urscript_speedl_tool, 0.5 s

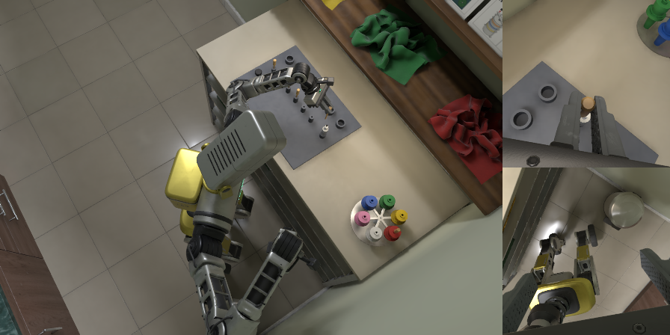R 98 1193 137, 0 100 0, -23 0 -97, 110. L 325 1436 743, 62 71 -33, -47 0 -88, 12. Base. Camera 1666, 1 95 32, 100 -1 0

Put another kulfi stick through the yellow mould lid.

speedl(in_tool([0.000, 0.000, 0.000, 0.00, 0.00, 0.00]), a=5) # right
rq_move(0) # right
speedl(in_tool([0.172, 0.103, 0.123, 0.02, 0.00, -0.03]), a=5) # left
rq_move(255) # left
set_base([0.000, 0.000, 0.000])
